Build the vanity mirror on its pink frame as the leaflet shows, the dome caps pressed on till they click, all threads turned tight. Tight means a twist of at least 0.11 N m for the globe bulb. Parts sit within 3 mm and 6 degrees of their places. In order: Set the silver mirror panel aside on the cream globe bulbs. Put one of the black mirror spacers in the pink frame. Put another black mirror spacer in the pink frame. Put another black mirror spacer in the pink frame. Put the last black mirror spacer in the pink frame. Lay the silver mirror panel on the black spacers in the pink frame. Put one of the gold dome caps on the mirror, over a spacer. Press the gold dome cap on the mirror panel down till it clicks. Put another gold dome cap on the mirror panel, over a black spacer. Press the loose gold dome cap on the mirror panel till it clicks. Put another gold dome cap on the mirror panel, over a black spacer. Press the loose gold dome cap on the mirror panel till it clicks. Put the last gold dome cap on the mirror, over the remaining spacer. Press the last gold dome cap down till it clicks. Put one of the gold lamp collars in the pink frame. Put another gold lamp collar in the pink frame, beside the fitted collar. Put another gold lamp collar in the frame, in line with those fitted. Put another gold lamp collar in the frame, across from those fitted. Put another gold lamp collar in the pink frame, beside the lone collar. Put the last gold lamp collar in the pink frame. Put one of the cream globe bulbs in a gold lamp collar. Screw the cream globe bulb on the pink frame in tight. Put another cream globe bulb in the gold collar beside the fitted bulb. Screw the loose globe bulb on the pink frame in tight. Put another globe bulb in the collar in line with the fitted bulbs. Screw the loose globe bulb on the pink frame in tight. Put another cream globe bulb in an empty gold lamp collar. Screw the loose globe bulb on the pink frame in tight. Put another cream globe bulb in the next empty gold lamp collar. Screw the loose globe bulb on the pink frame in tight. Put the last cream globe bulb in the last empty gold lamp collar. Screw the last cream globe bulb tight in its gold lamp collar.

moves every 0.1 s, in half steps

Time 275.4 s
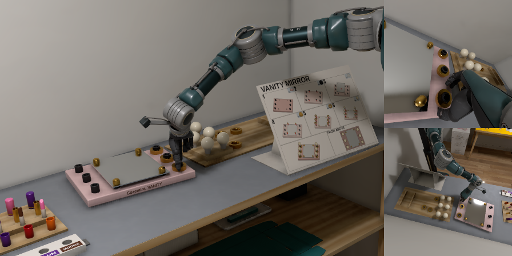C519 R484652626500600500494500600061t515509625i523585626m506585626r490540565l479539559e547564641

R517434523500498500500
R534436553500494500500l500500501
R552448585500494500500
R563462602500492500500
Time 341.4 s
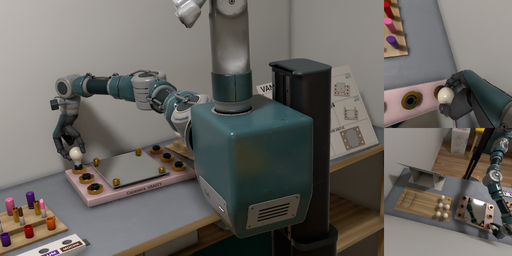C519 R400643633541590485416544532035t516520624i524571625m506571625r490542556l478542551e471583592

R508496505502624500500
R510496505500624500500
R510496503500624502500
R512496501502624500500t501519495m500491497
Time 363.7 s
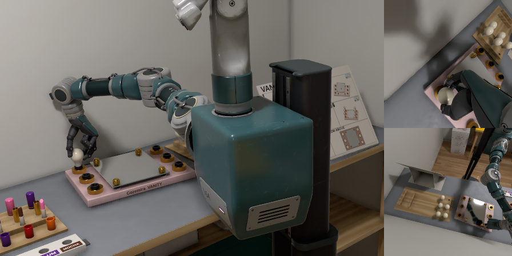C519 R401644633467591473568542560034t512521624i525570626m506570625r490543555l478542551e475582593

R502498498498504500500t509524494
hold
hold
hold
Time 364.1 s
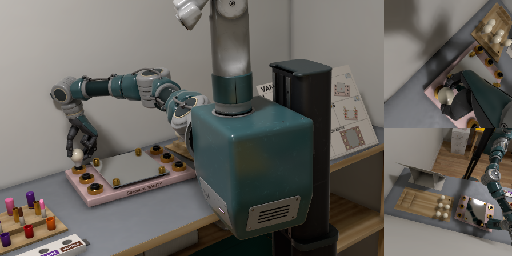C519 R401644633467590473569543558034t512521624i525570626m506570625r490543555l478542551e475582593

hold
Rt510525493
R500496498
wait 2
Rt508519496i497488497m500491497
Rt503506499i499496499m500497499
R500498498500500500500t500499500i500501500m500501500
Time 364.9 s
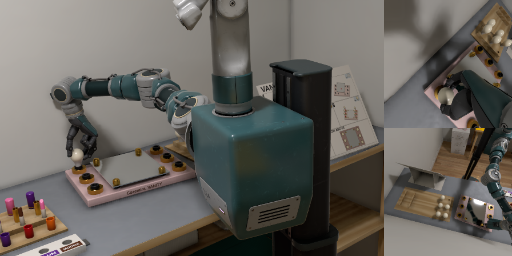C519 R401644633467590472569543558034t513521624i525570626m506571625r490543555l478542551e474582593

R500498498500496500500t500499500i500501500m500501500
R500498500500484500500t500498500i500502500m500501500
R500498500500470500500t500498500i500502500m500502500
R500498500500462500500t500495500i500507500m500505500r500499501l500499501
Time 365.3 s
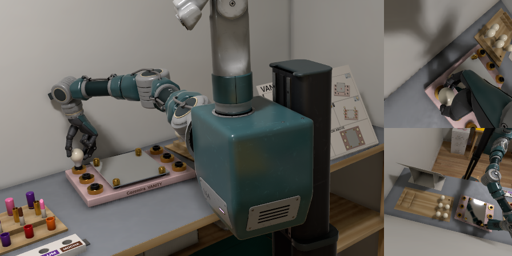C519 R401644633471590469562543565040t513519624i525573626m506574625r490543555l478542551e474582593

R500498500502460500500t501491500i499511499m500511499r500499502
R502498498502474500500t502492500m500511499r500498506l501498505
Rt502495500i499505500m500505500r500499504l501499504
Rr500498507l501499506
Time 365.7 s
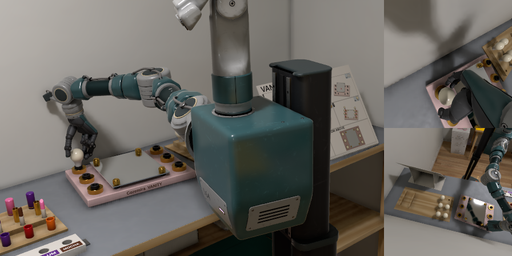C519 R400644633477591464549542576059t514510624i524584625m506585625r490541560l478540555e475582593

Rr500499505
Ri500499500r500499504l500499504
Rr500500502l500500502
Rt500504500i500498500m500497500l500500501
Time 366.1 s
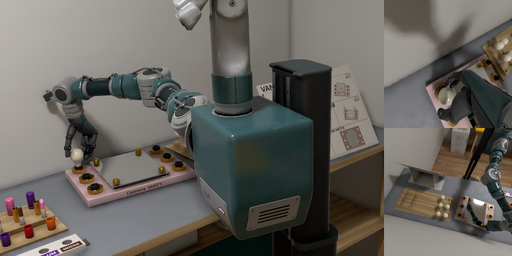C519 R401644633477591465549542576059t515510624i524583626m506584625r490540566l478539559e475582593

Rt500506500i500495500m500495500
Rm500495500
Rt500505500i500495500m500495500
Rt500504500i500495500m500495500
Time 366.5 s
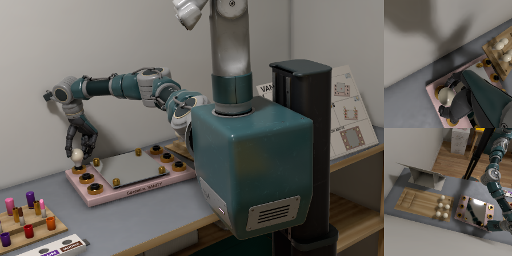C519 R401644633477591465549542576046t515516624i524578626m506577625r490540566l478539559e475582593

Rt500504500i500494500m500495500
Rt500503500i500494500m500495500
Rt500503500i500494500m500495500
Rt500504500i500499500m500501500
Ri499497499m500498499
Rt501513498i499493498m500494498r500500498l501500498
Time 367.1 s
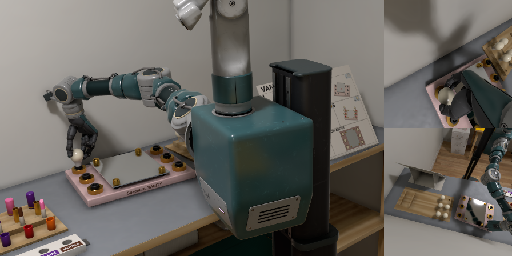C519 R401644633477591465550542576038t515520624i524573626m506574625r490540566l478539559e475582593

Rt502520495i499488497m500489496r500500497
R502498498500502500500t501515497i499491498m500491498l501500497
R504496498500522500500t501516497i499490498m500491498r500500497
R506496497500540500500r500500497l500500498
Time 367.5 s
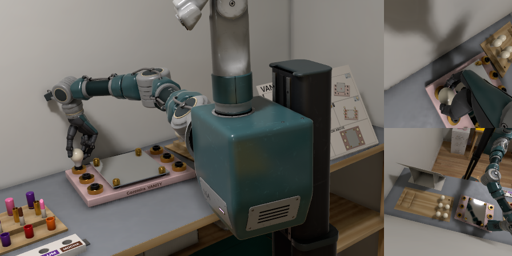C519 R401644633474591467556542571036t513521624i524571625m506573625r490540562l479539556e475582593

R506496497500544502500r500500497l500500498
R507496495500534500500t505518496i498489498m500489497r500500497l500500498
R506496497500520500500t507521495i498488497m500488496l500501498
Rt509523494i497487497m499488496r500501497l500501498
